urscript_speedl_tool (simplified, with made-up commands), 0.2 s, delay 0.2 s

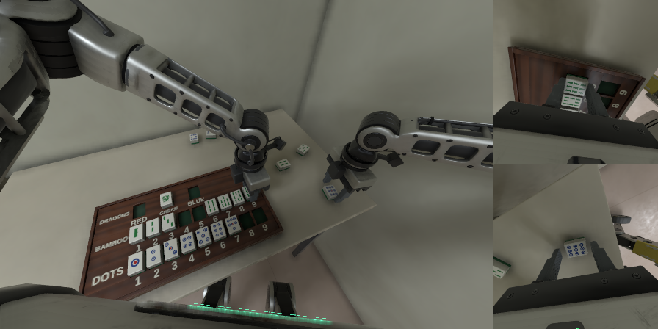R 250 410 252, 0 100 0, 18 0 -98, 56. L 9 399 240, 0 100 0, 37 0 -93, 39. Base. Head 5 50. Camera 441, 0 77 64, 100 0 0

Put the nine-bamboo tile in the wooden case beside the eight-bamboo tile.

right: speedl(in_tool([0.000, 0.000, 0.000, 0.00, 0.00, 0.00]), a=5)
right: rq_move(126)
left: speedl(in_tool([0.001, 0.000, 0.002, 0.00, 0.00, 0.00]), a=5)
left: rq_move(186)
set_base([0.000, 0.000, 0.00])
set_head([0.00, 0.00])
